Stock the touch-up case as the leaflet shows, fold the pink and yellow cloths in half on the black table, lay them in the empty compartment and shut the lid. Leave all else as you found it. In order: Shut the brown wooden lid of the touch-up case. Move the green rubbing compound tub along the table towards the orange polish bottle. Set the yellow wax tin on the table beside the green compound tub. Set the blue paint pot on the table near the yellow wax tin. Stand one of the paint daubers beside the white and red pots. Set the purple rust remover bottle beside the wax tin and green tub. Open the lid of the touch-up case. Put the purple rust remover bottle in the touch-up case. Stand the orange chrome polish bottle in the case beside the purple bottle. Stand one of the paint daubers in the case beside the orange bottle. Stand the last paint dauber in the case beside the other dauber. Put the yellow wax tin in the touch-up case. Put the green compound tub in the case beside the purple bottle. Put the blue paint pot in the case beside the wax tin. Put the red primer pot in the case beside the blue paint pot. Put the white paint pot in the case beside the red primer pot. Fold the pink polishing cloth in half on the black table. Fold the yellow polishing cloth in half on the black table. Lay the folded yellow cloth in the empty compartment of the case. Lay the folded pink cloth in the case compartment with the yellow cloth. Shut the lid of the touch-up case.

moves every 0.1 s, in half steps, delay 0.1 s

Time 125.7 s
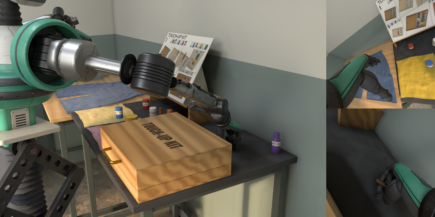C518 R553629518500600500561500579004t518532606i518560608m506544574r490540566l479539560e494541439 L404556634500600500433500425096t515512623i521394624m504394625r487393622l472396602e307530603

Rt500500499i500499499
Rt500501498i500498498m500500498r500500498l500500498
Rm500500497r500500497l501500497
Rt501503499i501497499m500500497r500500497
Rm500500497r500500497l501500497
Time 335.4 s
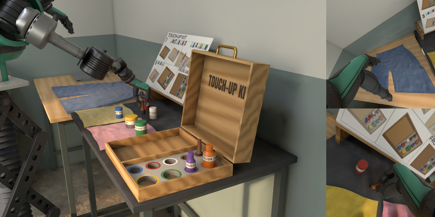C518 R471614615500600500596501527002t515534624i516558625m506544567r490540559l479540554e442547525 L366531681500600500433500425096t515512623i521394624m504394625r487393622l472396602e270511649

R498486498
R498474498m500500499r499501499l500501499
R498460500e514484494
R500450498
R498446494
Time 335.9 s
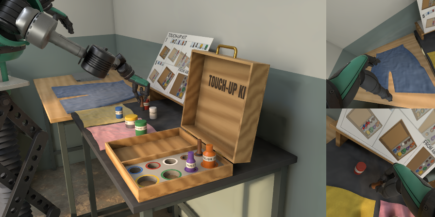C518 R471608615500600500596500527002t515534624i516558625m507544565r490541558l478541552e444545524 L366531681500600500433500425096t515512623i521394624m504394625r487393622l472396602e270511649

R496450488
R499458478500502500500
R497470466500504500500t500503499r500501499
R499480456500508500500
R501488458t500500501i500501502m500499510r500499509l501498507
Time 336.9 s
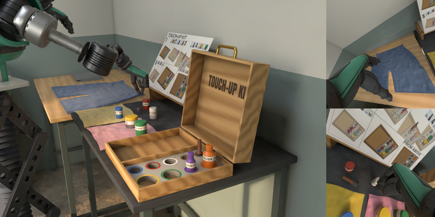C518 R471596605500600500598500522000t515540625i516553626m507543575r490540566l479539559e448541514 L366531681500600500433500425096t515512623i521394624m504394625r487393622l472396602e271511649

R496506508502500500500t500487499i498516500
R495514518506500500500t500486500i498517500
R493520526506502502500t500491500i499509499
R489524534508502502500
R487526538508502502500
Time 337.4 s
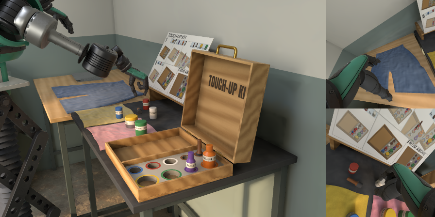C518 R469600610499600503598500521015t515526624i515568625m507543575r490540566l479539559e447543516 L366531681500600500433500425096t515512623i521394624m504394625r487393622l472396602e271511649

R487530540508502500500
R487534542510502500500
R489536540510502502500
R491536536510502502500
R493534528
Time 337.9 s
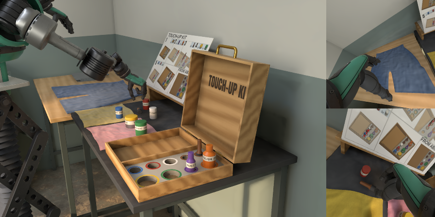C518 R466608620497599511598500520016t515525624i515568625m507543575r490540566l479539559e442547524 L366531681500600500433500425096t515512623i521394624m504394625r487393622l472396602e271511649

R495534522504500500500
R497532518
R500532514
R500526510
R500518508
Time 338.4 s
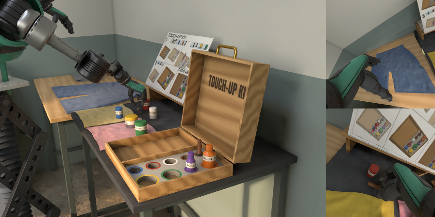C518 R465617626497599513598500520016t515525624i515568625m507543575r490540566l479539559e438550530 L366531681500600500433500425096t515512623i521394624m504394625r487393622l472396602e271511649

R500510502
R500504500
hold
hold
R500500500t500502500
R500504500t500506499i501496499m500500498r500500499l500500499
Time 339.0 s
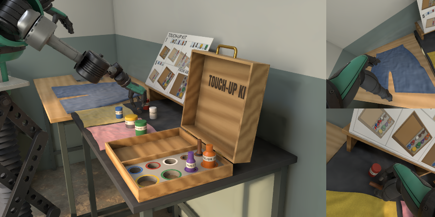C518 R465619626497599514598500520016t515525624i515568625m507543575r490540566l479539559e437551531 L366531681500600500433500425096t515512623i521394624m504394625r487393622l472396602e271511649

R500508500t500501500i500501500m499500500r500500499l500500501
R500510500t500504499i500497500m500500499l500500499
R500512498t500506499i500495499m500500497r500500497l500500497
R500512498i501494499l501500497e502498502
R500510498t500496501i500502501m500500502r500500501l500500502
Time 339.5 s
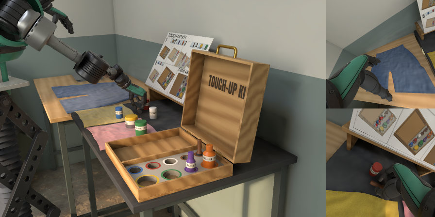C518 R465621626497599514598500520006t515532623i515563624m506543572r490540564l478539557e436552532 L366531681500600500433500425096t515512623i521394624m504394625r487393622l472396602e271511649

R502508500m500500502r500500502l500500502
R502510500m500500502r500500502l500500502
Rr500500501
R500504498
R500502500
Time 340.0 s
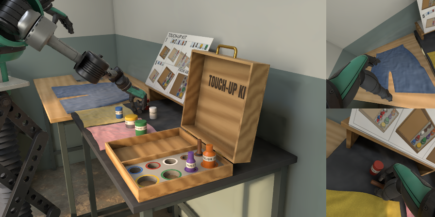C518 R466624626497599514598500520013t515527624i515567626m507543574r490540566l478539559e436552532 L366531681500600500433500425096t515512623i521394624m504394625r487393622l472396602e271511649

R500504500
R500504500
hold
R500500500
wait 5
Rt500503500i500496500
R500498498t500506500i500494500
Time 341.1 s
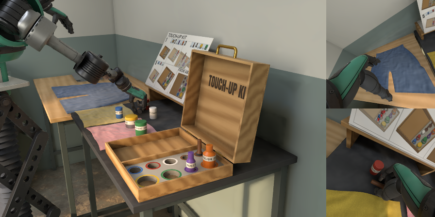C518 R466624626497599514598500520013t515527624i515567626m507543574r490540566l478539559e436552532 L366531681500600500433500425096t515512623i521394624m504394625r487393622l472396602e271511649

Ri500494500
Rt500505500i501494500
Rt500505500i501494500
Rt500505500i501493500
Rt500504498i500495498
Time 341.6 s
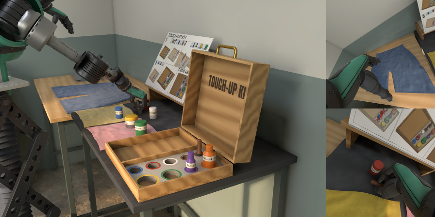C518 R466624626497599514598500520003t515533625i516559626m507543574r490540566l478539559e436552532 L366531681500600500433500425096t515512623i521394624m504394625r487393622l472396602e271511649

Rt501505498i501493497m500500497r500500497l501501498
hold
Rt501506498i501495498m500500497r500500497l501500497
Rt500506498m500500497r500500497l500500498
hold
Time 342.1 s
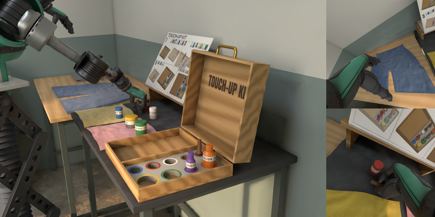C518 R466624626497599514598500520002t515533624i516558626m507543571r490540563l479540557e436552532 L366531681500600500433500425096t515512623i521394624m504394625r487393622l472396602e271511649

Rm500500497r500501498l500500498
hold
hold
R500492500m500501499r500501498l500501499
R500482498
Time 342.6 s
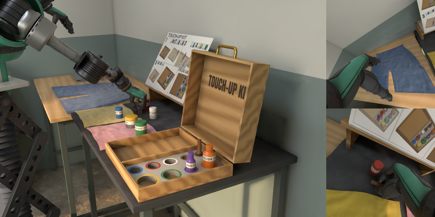C518 R466624626497599514598500520002t515533624i516558625m507544567r490541560l479540554e436552532 L366531681500600500433500425096t515512623i521394624m504394625r487393622l472396602e271511649

R500470494
R500464490
R498456490
R500454488
R502458486
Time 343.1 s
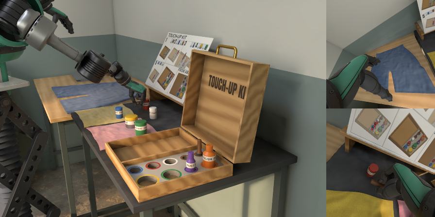C518 R466615624497599514598500520003t515533624i516558625m507545567r490542559l478541554e438550529 L366531681500600500433500425096t515512623i521394624m504394625r487393622l472396602e271511649

R505464482500498500500
R507472476500486500500
R509480470498476500500
R513488464498470500500
R515492462498470500500e524476447
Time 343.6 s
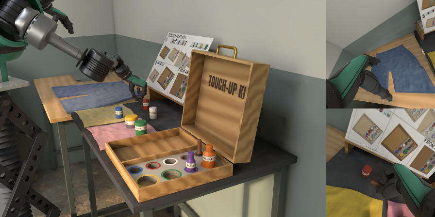C518 R467608618496599513595500530003t515533624i516558625m507545567r490542559l478541554e443547520 L366531681500600500433500425096t515512623i521394624m504394625r487393622l472396602e271511649

R517496458498470498500e522474445
R517498460498470498500e518474448
R515500462498470500500
R515498464498470500500
R515498464498468500500
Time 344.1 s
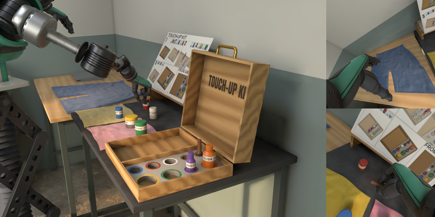C518 R471607608494599510584499555003t515533624i516558625m507545567r490542559l478541554e448541507 L366531681500600500433500425096t515512623i521394624m504394625r487393622l472396602e271511649

R515500466498468498500t502506499
R517500468498470498500
R517500470498470498500
R519498471498470496500
R519500471498470496500
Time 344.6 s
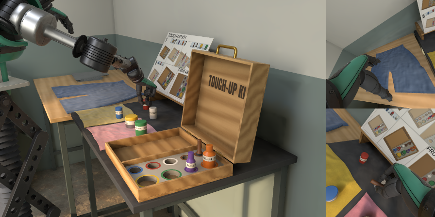C518 R476607600494600506565499576003t516534624i516558626m507545567r490542559l478541554e450535498 L366531681500600500433500425096t515512623i521394624m504394625r487393622l472396602e271511649

R519502471496470498500
R517502472496470498500
R517500474498470496500
R517500474498470496500
R519500475498470496500
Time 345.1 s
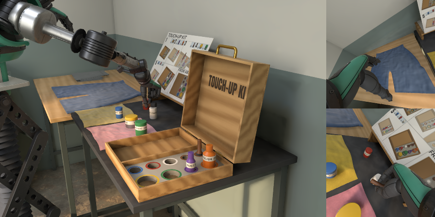C518 R480607593496600503543499590003t516534624i516558626m507545567r490542559l478541554e451530493 L366531681500600500433500425096t515512623i521394624m504394625r487393622l472396602e271511649

R519502473498468496500
R519504473498468496500
R519504473498470498500
R519506473498470498500t500505498
R519508475498468498500
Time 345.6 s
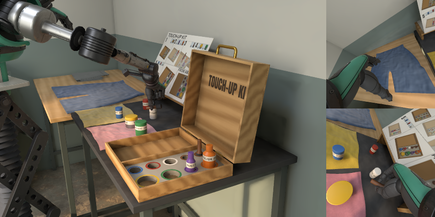C518 R486608586499600501518500598003t516534624i516558626m507545567r490542559l478541554e451528491 L366531681500600500433500425096t515512623i521394624m504394625r487393622l472396602e271511649

R517512476498468498500
R517512478500470498500
R517518478500470500500
R519524479500470500500
R517528482500474500500
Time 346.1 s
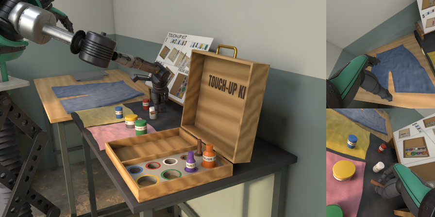C518 R490612580500600500490500600003t516533624i516558625m507545567r490542559l478541554e451531493 L366531681500600500433500425096t515512623i521394624m504394625r487393622l472396602e271511649

R510530486500480500500
R504532492500488498500e499512520
R502532496
R502524500
R498518500
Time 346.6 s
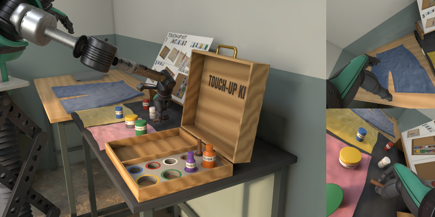C518 R492620577500600500478500598003t516533624i516558625m507545567r490542559l478541554e450535498 L366531681500600500433500425096t515512623i521394624m504394625r487393622l472396602e271511649

hold
hold
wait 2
R500500500
R502502500
R502504500
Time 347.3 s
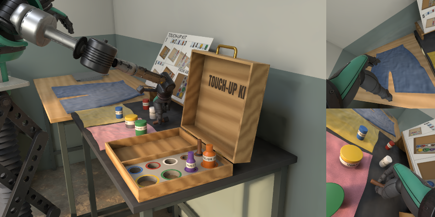C518 R492622577501600500478500598003t516533624i516558625m507545567r490542559l478541554e450537499 L366531681500600500433500425096t515512623i521394624m504394625r487393622l472396602e271511649

R500504500
R500504500500500502500
R500504500
R500504500
R500504500
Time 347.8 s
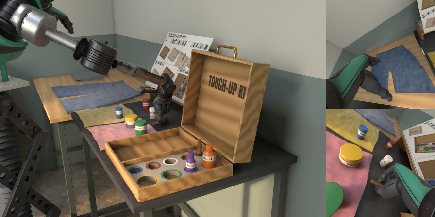C518 R492623577499600500478500598003t516533624i516558625m507545567r490542559l478541554e449537501 L366531681500600500433500425096t515512623i521394624m504394625r487393622l472396602e271511649

R500504500
R500504500
hold
hold
R500500500
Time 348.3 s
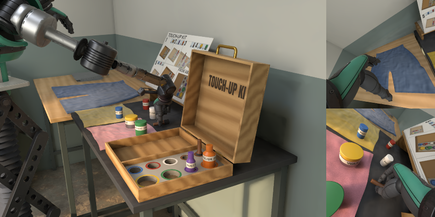C518 R492624577500600500478500598003t516533624i516558625m507545567r490542559l478541554e449538501 L366531681500600500433500425096t515512623i521394624m504394625r487393622l472396602e271511649

hold
hold
Rt499503499i500497499
Rt500501500i500500501
Rt500499500i500501500
Rt500498500i500502500
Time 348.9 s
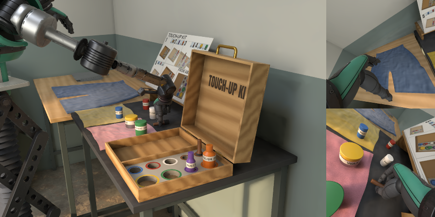C518 R492624577500600500478500598003t515533624i516558626m507545567r490542559l478541554e449538501 L366531681500600500433500425096t515512623i521394624m504394625r487393622l472396602e271511649

Rt501498500i500503499
Rt501497500i500503500
Rt500493500i499509500m500500502r500500502l500500502
Rt499494500r500499505l500499504
Ri499507500m500500502
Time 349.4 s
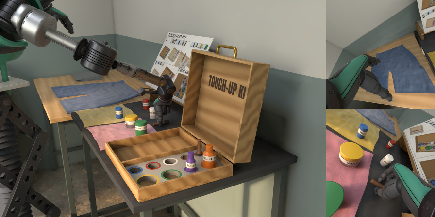C518 R492624577500600500478500598010t516528624i516563625m507545567r490542559l478541554e449538501 L366531681500600500433500425096t515512623i521394624m504394625r487393622l472396602e271511649

Rm500500502r500499504l501499503
Ri500501500l501499502
Rm499500502r500500502
Rm499500502l500500501
Rm500500502r500500501
Rm500500502
Ri500499500m500500502
hold
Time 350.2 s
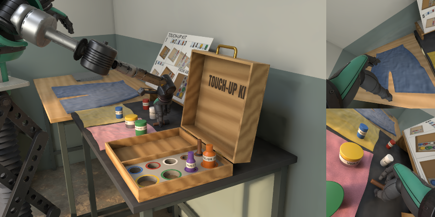C518 R492624577500600500478500598018t515524624i515570626m506544573r490540566l479539559e449538501 L366531681500600500433500425096t515512623i521394624m504394625r487393622l472396602e271511649

R500496500m500500501
R498488500500502500500m500499501
R496478500500506500500
R496470500500508500500m500500501
R496468500500510500500
R498470500500512500500
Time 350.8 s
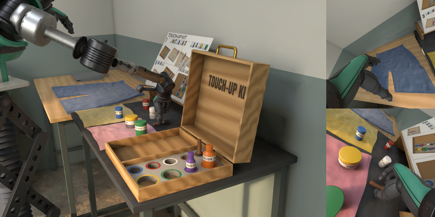C518 R492620577500600500482500598017t515524624i515569626m506543574r490540566l479539560e450536498 L366531681500600500433500425096t515512623i521394624m504394625r487393622l472396602e271511649

R498476500500516500500
R496480500502524502500
R498484500502532504500
R498486498502534504500
R498486498502536504500
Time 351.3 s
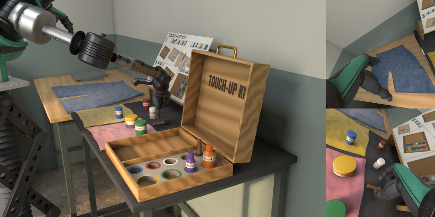C518 R491614577499600501500499600017t515524624i515569626m506544574r490540566l479539560e450531491 L366531681500600500433500425096t515512623i521394624m504394625r487393622l472396602e271511649

R498488498500536504500
R500488498500536504500
R498490498502534504500e502476484
R498492498502534504500
R498494496502534504500
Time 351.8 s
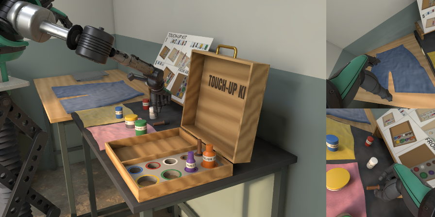C518 R491611577496600502531499595017t515524624i515569626m506544574r490540566l479539560e451526486 L366531681500600500433500425096t515512623i521394624m504394625r487393622l472396602e271511649

R498496498502536504500
R500496496502536504500
R500496498502536504500
R500496498502536504500
R498496498502536502500
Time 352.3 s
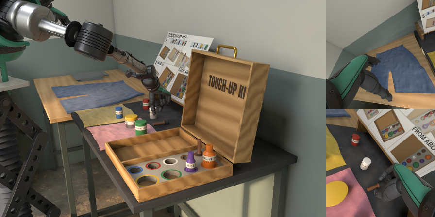C518 R490610576494600506558499581017t515524624i515569626m506544574r490540566l479539560e450524484 L366531681500600500433500425096t515512623i521394624m504394625r487393622l472396602e271512649

R498496498502536502500
R498498498502534502500
R498498498504534502500
R498498498506536502500
R496498498506536502500
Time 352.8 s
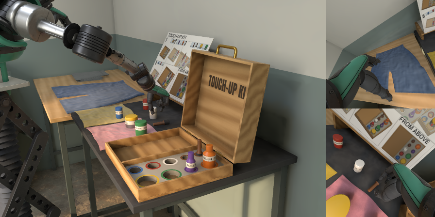C518 R490609576494599510580499560017t515524624i515569626m506544574r490540566l479539560e449526483 L366531681500600500433500425096t515512623i521394624m504394625r487393622l472396602e271512649

R498498498506534500500
R498498500504534500500
R496500498504534502500
R496500498504534502500
R496500498506534500500
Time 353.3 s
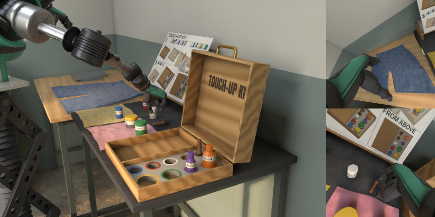C518 R489609576497599516595498532017t515524624i515569626m506544574r490540566l479539560e448529483 L366531681500600500433500425096t515512623i521394624m504394625r487393622l472396602e271512649

R496500500506534500500
R498500498504536500500e502510516
R496500500504536502500
R496500500504534502500
R496502498504534502500
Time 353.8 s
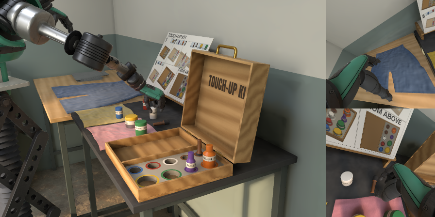C518 R489609575502598521600498501017t515524624i515569626m506544574r490540566l479539560e448532486 L366531681500600500433500425096t515512623i521394624m504394625r487393622l472396602e271511649

R498502498504534500500
R498502500504534500500
R498502500504534500500
R498502500504534498500
R498500500504534498500
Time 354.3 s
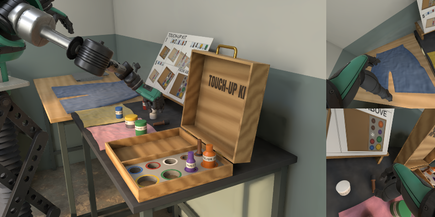C518 R488610575507597523596500471017t515524624i515569626m506544574r490540566l479539560e448537491 L366531681500600500433500425096t515512623i521394624m504394625r487393622l472396602e271511649

R496500500504534496500
R496502500504534496500
R498504500504534496500
R498504500504534496500
R498504500504534496500e497514532
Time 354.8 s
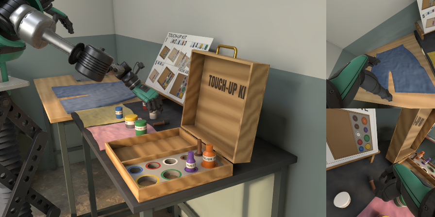C518 R488610575517596523582499443017t515524624i515569626m506544574r490540566l479539560e446542497 L366531681500600500433500425096t515512623i521394624m504394625r487393622l472396602e271511649

R498504500504534496500
R500504502504534496500
R500506502502536498500
R500508502502536498500
R500508502504534496500
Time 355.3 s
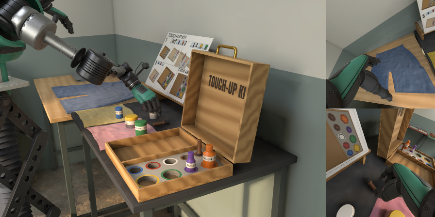C518 R488611575527594519561499421017t515524624i515569626m506544574r490540566l479539560e444547506 L366531681500600500433500425096t515512623i521394624m504394625r487393622l472396602e271512649

R500510500504534496500
R498512500504534496500
R498512502504532496500
R500514502502526496500
R500520502500522496500
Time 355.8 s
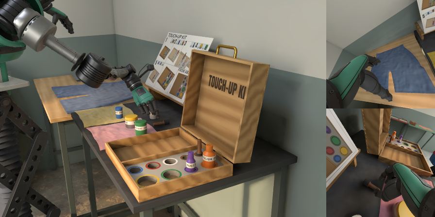C518 R488614576535593513534500406017t515524624i515569626m506544574r490540566l479539560e441551515 L366531681500600500433500425096t515512623i521394624m504394625r487393622l472396602e271512649

R500522500500516498500
R498518500500510498500
R500510500
hold
hold
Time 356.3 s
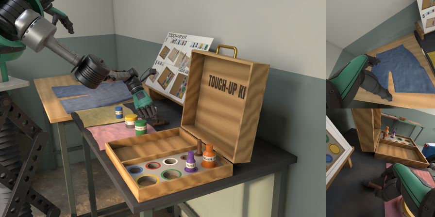C518 R488619576538592508522500402017t515524624i515569626m506544574r490540566l479539560e438553520 L366531681500600500433500425096t515512623i521394624m504394625r487393622l472396602e271512649

hold
R500502500t500501500i500498500
R502506500t500505499i500494499m500500498r500500498l500500498
R502510498t500501500i500498500m499500500r499500500l501500500
R502510498502500500500t500505499i500495499m500500499r500500499l500500499
R500510498t500499500i500502500m500500501r500500501l500500501
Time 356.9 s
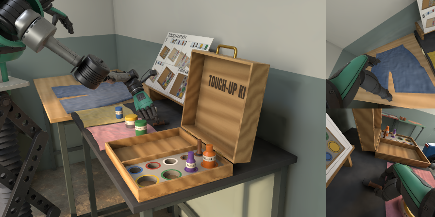C518 R489620576538592508522500402013t515527624i515566625m506543573r490540565l479539559e438553521 L366531681500600500433500425096t515512623i521394624m504394625r487393622l472396602e271512649

R502510500500498500500
R502510500t500498501
R502510500500498502500
R500510500
R500508500
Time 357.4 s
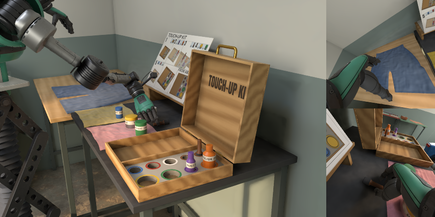C518 R489623575538592509523500403014t515526624i516567625m506544574r490540566l478539559e437554521 L366531681500600500433500425096t515512623i521394624m504394625r487393622l472396602e271512649

hold
R500502500
R500504500
R500504500
R500500500
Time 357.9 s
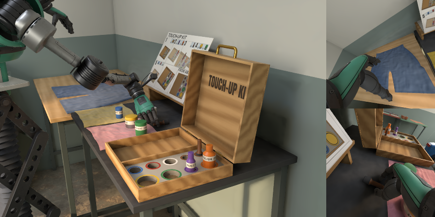C518 R489624576538592509523500403014t515527624i516567625m506544574r490540566l478539559e437554522 L366531681500600500433500425096t515512623i521394624m504394625r487393622l472396602e271512649

hold
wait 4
Rt499503500i499499500
Rt500505500i500496500
R500498498t500506500i500496500
Rt500506500i500496500
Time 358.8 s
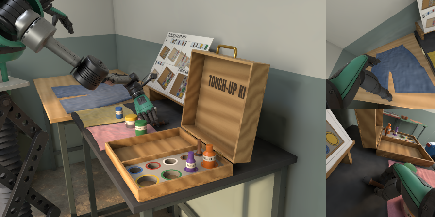C518 R489624576537592509523500403012t515528625i515566625m506544574r490540566l478539559e437554522 L366531681500600500433500425096t515512623i521394624m504394625r487393622l472396602e271512649

Rt500505500i500496500
Rt500505500i500496500
Rt500505500i501496500
Rt500501500i500499500
Rt500505498i500495498m500500499r500500499l501500499
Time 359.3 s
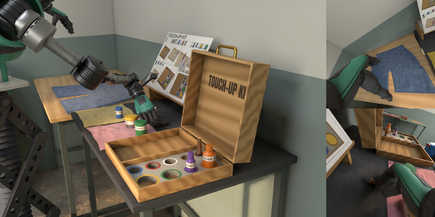C518 R489624575537592509523500403002t515535625i516561626m506544574r490540566l478539559e437554521 L366531681500600500433500425096t515512623i521394624m504394625r487393622l472396602e271512649

Rt500506498i500494498m500500497r500500497l501500497
Rt500507498i501493498
Rm500500497r500500497l500500497
Rt501507498m500500497r500500497
Rm500500497l500501498
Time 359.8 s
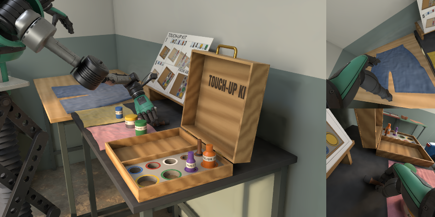C518 R489624575537592509523500403001t515536625i516560625m506544571r490540563l479539556e437554521 L366531681500600500433500425096t515512623i521394624m504394625r487393622l472396602e271512649

Rm500500497r500501497l500501498
R500500500
Rm500500497l500501499
hold
hold
R500492500500498500500
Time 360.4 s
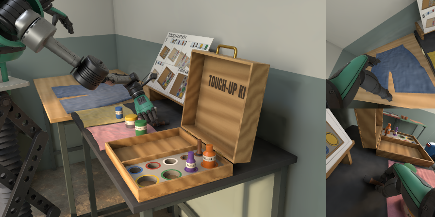C518 R489624575537592509523500403001t515536624i516560625m506544566r490541559l478541553e437554521 L366531681500600500433500425096t515512623i521394624m504394625r487393622l472396602e271512649

R498484500
R498474498500494498500
R496466496500492498500
R496460496500492500500
R496458496500492500500
